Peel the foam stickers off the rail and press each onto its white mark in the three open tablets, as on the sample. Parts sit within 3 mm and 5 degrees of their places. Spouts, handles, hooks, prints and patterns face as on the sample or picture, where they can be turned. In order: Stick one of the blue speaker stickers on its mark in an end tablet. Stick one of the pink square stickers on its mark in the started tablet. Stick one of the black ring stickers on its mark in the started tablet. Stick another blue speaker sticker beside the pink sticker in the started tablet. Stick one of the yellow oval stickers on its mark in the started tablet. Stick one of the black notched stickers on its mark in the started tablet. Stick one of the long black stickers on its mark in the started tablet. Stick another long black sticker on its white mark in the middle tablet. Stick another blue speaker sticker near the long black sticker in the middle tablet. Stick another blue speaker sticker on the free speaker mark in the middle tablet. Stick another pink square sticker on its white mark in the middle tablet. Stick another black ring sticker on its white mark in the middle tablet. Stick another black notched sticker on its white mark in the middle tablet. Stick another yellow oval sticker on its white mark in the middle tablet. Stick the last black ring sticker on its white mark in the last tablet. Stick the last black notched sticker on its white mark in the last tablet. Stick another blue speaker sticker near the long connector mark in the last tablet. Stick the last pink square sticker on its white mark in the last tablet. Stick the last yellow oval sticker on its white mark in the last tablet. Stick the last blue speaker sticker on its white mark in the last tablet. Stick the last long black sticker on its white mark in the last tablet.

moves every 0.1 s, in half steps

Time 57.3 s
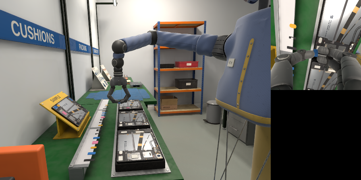C511 R475572523499600500598501518007t500485658i515514660m485514660e539460606

R517496483501530498500e494480487
R507496492500512500500e500486496
hold
hold
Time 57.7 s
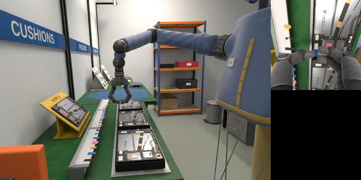C511 R477572522499600501600501509007t500485658i515514660m485514660e539456605

R501510503
R502522505
R504528506
R504528506498500499500
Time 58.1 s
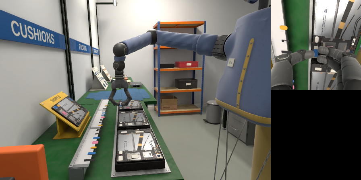C511 R477578523500600500600500509007t500485658i515514660m485514660e539459605

R502522505
R501514503500500500500
R503510499
R503506499
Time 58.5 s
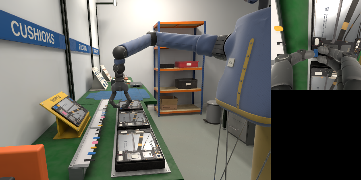C511 R477581524500600500600500509007t500485658i515514660m485514660e538461606

hold
hold
Rm500499500
Rt500501500m500500501
Rt500498500i500502500m500502500
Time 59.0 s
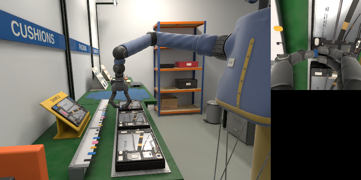C511 R477581524500600500600500509007t500485658i515514660m485514660e538462606

Rt500497500i500503500m500503500
Rt500496500i500504500m500504500
hold
hold
Ri500502501m500502501
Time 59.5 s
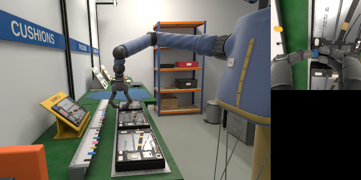C511 R477581524500600500600500509015t500481658i515518660m485517660e538462606

Rt500499500m500502501
hold
R503494497m500502501
R503490497
R501488498
Ri500499500m500499500
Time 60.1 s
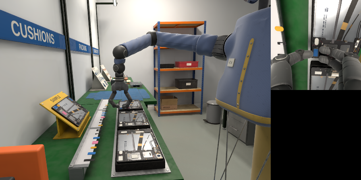C511 R477580524500600500600500509016t500480658i515519660m485519660e539461606

Rm500499500
hold
hold
Rt500505501i500495500m500495500
hold
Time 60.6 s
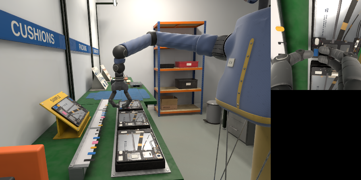C511 R477580524500600500600500509011t500483659i515516660m485516660e539461606

Ri500495500m500495500
Rt500504500i500495500m500495500
Rt500504500i500495500m500495500
Rt500504500i500495500m500494500
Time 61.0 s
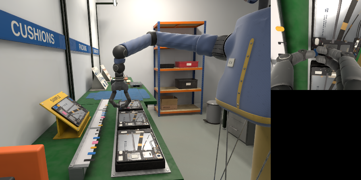C511 R477580524500600500600500509000t500488659i515510660m485510660e539461606

Rt500504500i500496500
Rt500501499i500499499m500499499
Rt500502498i500498499m500498499
R503498499
hold
R503500499t500501500
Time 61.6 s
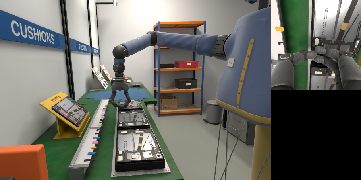C511 R477580524500600500600500509000t500491658i515506659m485506660e539461606

R503502499
R503506499
R501512496
R501518498e492508493
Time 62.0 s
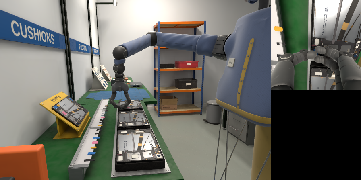C511 R477581524500600500600500509000t500491657i515506659m485506659e538462606

R503522499
hold
hold
R503502499
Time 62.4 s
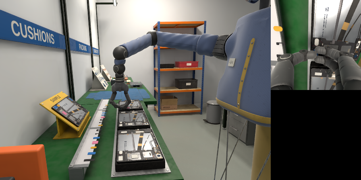C511 R477582524500600500600500510000t500491656i515506658m485506658e538461606

R501484498t500498502i500502502m500502502
R496474500502490501500t500494501i500507501m500508501
R490470504500476500500t500491501i500510501m500511501
R478474513500454500500i500509500
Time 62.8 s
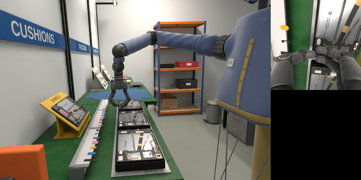C511 R475578525500600500598500518004t500485658i515512660m485512660e539460606

R465480518500434500500e496476488
R458486520498424499500t500498500e493466480
R454488523498420499500e491472479
R456490524500418500500
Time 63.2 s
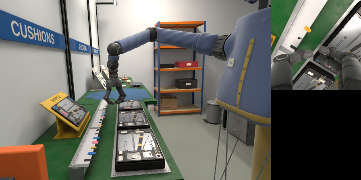C511 R466575530502600499573499568014t500481659i515517660m485517660e538453602

R456492524500418500500
R455492521500420500500
R458496520500422500500e481486471
R462496519500426500500e483484472
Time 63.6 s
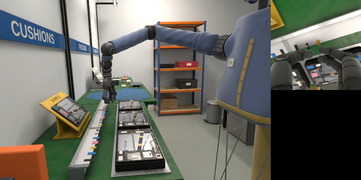C511 R456574535503600499520500598014t500481659i515517660m485517660e535449597

R473498515500446500500
R484498509500468500500e491512494
R495498502501484503500e494516500
R500498500
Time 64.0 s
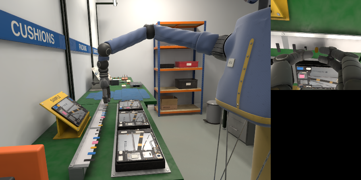C511 R451575537504600500491500600014t500481659i515517660m485517660e533449594

hold
hold
R501506498
R501516498
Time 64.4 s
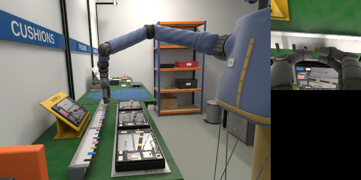C511 R451575537503600501491500600014t500481659i515517660m485517660e533449594

R501518498
R503514499
R503508499
R503504499
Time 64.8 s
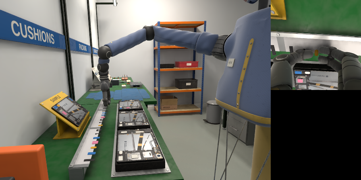C511 R451579537503600500491500600014t500481658i515517660m485517660e532452594

hold
Ri500500501
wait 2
Rt500505501i500496501m500495500
hold
Ri500495500m500494499
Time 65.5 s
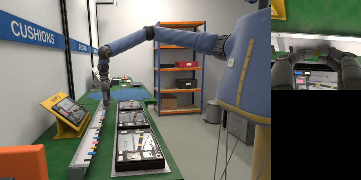C511 R451579538503600500491500600008t500485659i515515660m485515661e532452594

Rt500504500i500501500m500499499
Rt500504500i500501500m500500499
Rt500499499i500499500m500498499
Rt500499499i500497499m500496498
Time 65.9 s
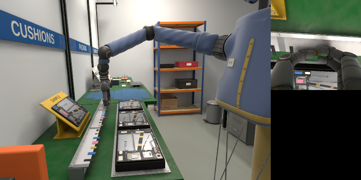C511 R451579537503600500491500600005t500487659i515515660m485515661e532452594

hold
R503496499i500498500m500497499
R503486499
R506478496500506500500
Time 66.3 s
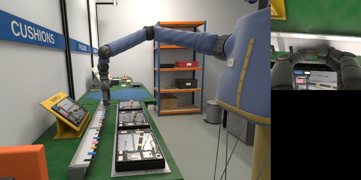C511 R451579538503600500491500600005t500485658i515513660m485513660e532451595

R510474496500516500500
R522476494500536500500
R534480490500558500500
R543486489500572500500
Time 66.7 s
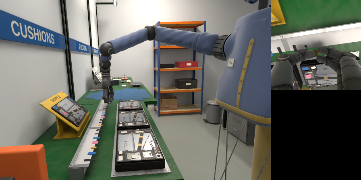C511 R455574536503600500519500598005t500485659i515513660m485513660e535452599

R546488486501580503500
R548490487502584501500
R549492485500584500500
R549494485500584500500
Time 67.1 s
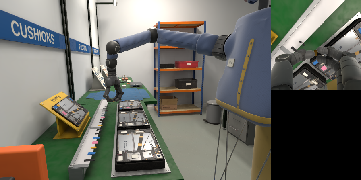C511 R465572534501600499573500568005t500485659i515513660m485513660e540456606

R546496486502582501500
R544496487502578501500e511500511
R534496490500562500500e507490503
R523494492501540498500
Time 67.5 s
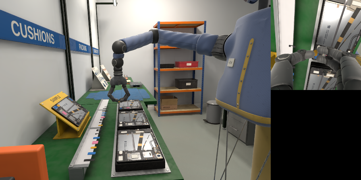C511 R474572531499600500598501518005t500485659i515513660m485513660e543456609

R514498497501520498500
R505498498
hold
hold
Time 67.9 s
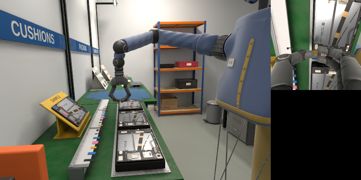C511 R476572531500600500600500509005t500485659i515513660m485513660e543456609

R504510501
R502524505
R502530507
R502526505
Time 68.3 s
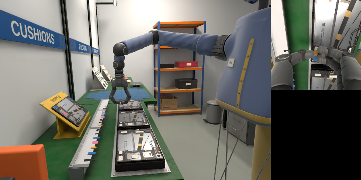C511 R476577532500600500600500509005t500485659i515513660m485513660e543459610

R504520501499500502500
R504514500
R504510500
R503506499
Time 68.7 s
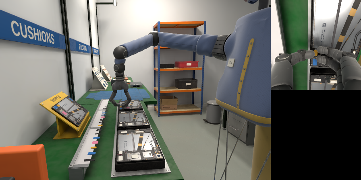C511 R476581533500600500600500509005t500485659i515513660m485513660e543462611

hold
hold
Rm500499500
Rt500501500i500499500m500499500
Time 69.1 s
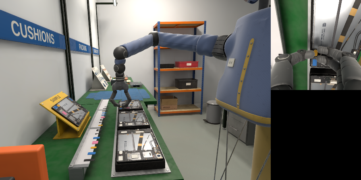C511 R476581533500600500600500509005t500485658i515513660m485513660e543462611

Rt500498500i500502500m500502500
Rt500497500i500503500m500503500
Rt500496500i500504500m500504500
hold
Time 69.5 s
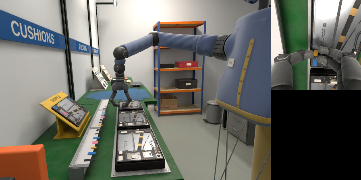C511 R476581533500600500600500509009t500483658i515515659m485514659e543462611

Ri500503501m500503501
Rt500498501
Ri500502501m500502501
R503496499m500502501
R503494499m500502501
R503490499m500502501
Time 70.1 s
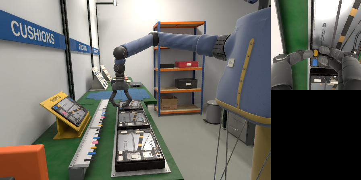C511 R476581533500600500600500509014t500480659i515517660m485517660e543462611

R501488498t500501500m500501500
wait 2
Rm500499500
hold
Rt500505500i500495500m500495500
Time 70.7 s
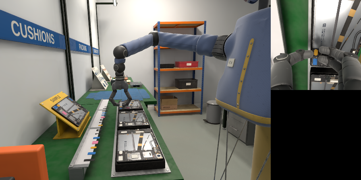C511 R476580533500600500600500509014t500481659i515518660m485517660e543461611

Rm500495500
Rt500505500i500495500m500495500
Rt500504500i500495500m500495500
Rt500504500i500495500m500495500
